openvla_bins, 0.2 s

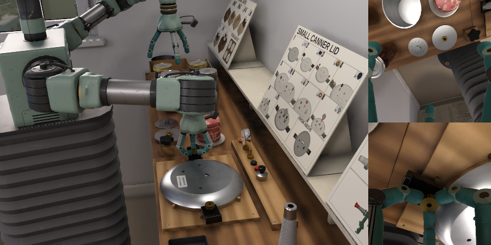R 34 103 1284, 5 91 42, 7 42 -91, 19, tips 0 -18 132, 15 8 131, -15 8 132. L -46 -246 1406, 5 90 43, 29 40 -87, 142, tips 0 82 147, 71 -41 147, -71 -41 147. Base. Camera 673, -5 -90 -43

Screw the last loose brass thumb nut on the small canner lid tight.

128 128 127 132 205 163 7 128 128 128 128 128 128 128 128 128 128 128 128 128 128 128 255 128 128 128 128 128 128 128 128 128 128 128 128
